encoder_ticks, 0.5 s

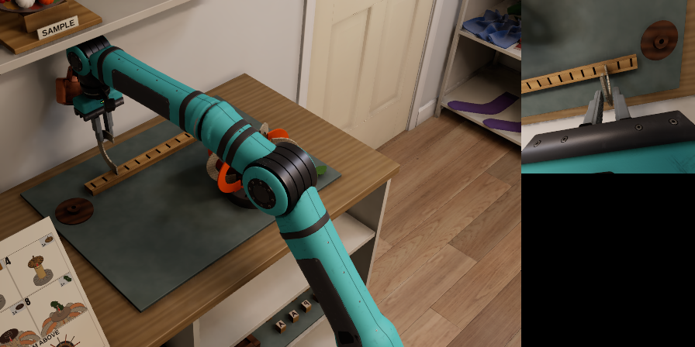R joints -16 32 56 0 95 7, 922 240 141, -4 -1 -100, -15 99 0, 18. Base. Camera -365 741 1176, 60 -46 -65, -59 -81 3
1871,2411,2679,2049,3124,2128,18,0,0,2048

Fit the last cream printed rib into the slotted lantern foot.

1870,2402,2688,2048,3114,2132,0,0,0,2048
